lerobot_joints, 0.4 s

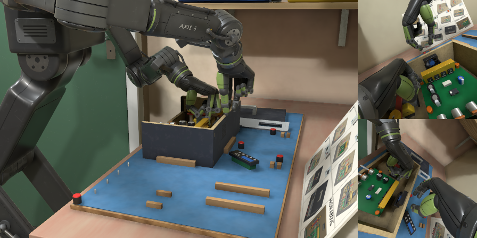R joints 82 46 -95 91 107 -48 -40, 500 -139 137, 0 0 -100, 26 96 0, 24, tips 15 28 124, 24 66 126, 7 66 125, -10 40 66, -21 39 60. L joints 23 15 -56 111 -2 -66 56, 440 -54 70, 18 -30 -94, -95 19 -25, 0, tips 21 -44 81, 17 -49 125, 6 -44 75, -10 -40 66, -22 -38 60. Torso joints 445. Base. Camera 532 -1081 390, -16 94 -29, 99 16 -1
{"right_j1.pos": 81.9, "right_j2.pos": 46.1, "right_j3.pos": -95.1, "right_j4.pos": 90.8, "right_j5.pos": 107.3, "right_j6.pos": -48.0, "right_j7.pos": -40.1, "right_grip.pos": 25, "right_thumb_x.pos": 14.7, "right_thumb_y.pos": 27.6, "right_thumb_z.pos": 124.4, "right_index_x.pos": 24.1, "right_index_y.pos": 66.3, "right_index_z.pos": 125.8, "right_middle_x.pos": 6.6, "right_middle_y.pos": 66.0, "right_middle_z.pos": 124.9, "right_ring_x.pos": -10.2, "right_ring_y.pos": 39.9, "right_ring_z.pos": 66.0, "right_little_x.pos": -21.5, "right_little_y.pos": 39.3, "right_little_z.pos": 59.5, "left_j1.pos": 23.0, "left_j2.pos": 15.2, "left_j3.pos": -55.6, "left_j4.pos": 110.6, "left_j5.pos": -2.0, "left_j6.pos": -65.7, "left_j7.pos": 56.2, "left_grip.pos": 0, "left_thumb_x.pos": 21.0, "left_thumb_y.pos": -43.9, "left_thumb_z.pos": 80.6, "left_index_x.pos": 17.0, "left_index_y.pos": -48.8, "left_index_z.pos": 124.8, "left_middle_x.pos": 5.7, "left_middle_y.pos": -43.6, "left_middle_z.pos": 74.7, "left_ring_x.pos": -10.0, "left_ring_y.pos": -39.9, "left_ring_z.pos": 66.4, "left_little_x.pos": -22.1, "left_little_y.pos": -38.4, "left_little_z.pos": 60.2, "t1.pos": 444.9, "forward.pos": 0.0, "left.pos": 0.0, "turn_left.pos": 0.0}

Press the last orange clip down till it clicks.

{"right_j1.pos": 82.1, "right_j2.pos": 46.2, "right_j3.pos": -95.1, "right_j4.pos": 91.0, "right_j5.pos": 107.2, "right_j6.pos": -48.1, "right_j7.pos": -39.8, "right_grip.pos": 25, "right_thumb_x.pos": 14.9, "right_thumb_y.pos": 27.9, "right_thumb_z.pos": 124.4, "right_index_x.pos": 24.0, "right_index_y.pos": 66.4, "right_index_z.pos": 125.9, "right_middle_x.pos": 6.6, "right_middle_y.pos": 66.1, "right_middle_z.pos": 124.9, "right_ring_x.pos": -9.8, "right_ring_y.pos": 40.0, "right_ring_z.pos": 65.5, "right_little_x.pos": -21.2, "right_little_y.pos": 39.3, "right_little_z.pos": 59.5, "left_j1.pos": 25.0, "left_j2.pos": 14.3, "left_j3.pos": -56.1, "left_j4.pos": 110.6, "left_j5.pos": -0.1, "left_j6.pos": -70.0, "left_j7.pos": 55.6, "left_grip.pos": 0, "left_thumb_x.pos": 20.9, "left_thumb_y.pos": -44.0, "left_thumb_z.pos": 80.6, "left_index_x.pos": 16.8, "left_index_y.pos": -48.2, "left_index_z.pos": 124.1, "left_middle_x.pos": 5.7, "left_middle_y.pos": -43.6, "left_middle_z.pos": 74.6, "left_ring_x.pos": -10.1, "left_ring_y.pos": -39.9, "left_ring_z.pos": 66.2, "left_little_x.pos": -22.0, "left_little_y.pos": -38.4, "left_little_z.pos": 60.1, "t1.pos": 444.1, "forward.pos": -0.1, "left.pos": 0.0, "turn_left.pos": 0.0}
